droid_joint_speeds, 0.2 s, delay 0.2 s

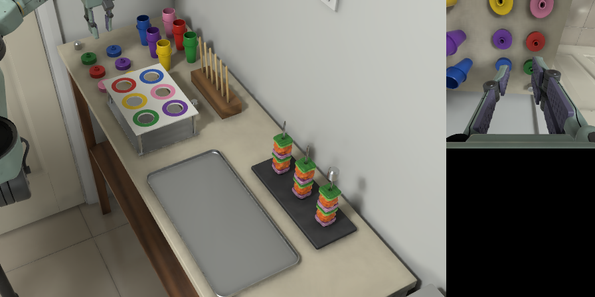R joints -96 104 83 65 88 99 106, 509 585 148, -3 14 -99, -97 -25 0, 33. Torso joints 604. Base. Camera 421 -857 1049, 21 68 -70, 95 -30 -1

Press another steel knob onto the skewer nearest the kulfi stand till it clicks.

[0.20, -0.08, 0.13, -0.86, 0.17, -0.25, 0.90, 0.73, 0.000, 0.000, 0.000, 0.00]
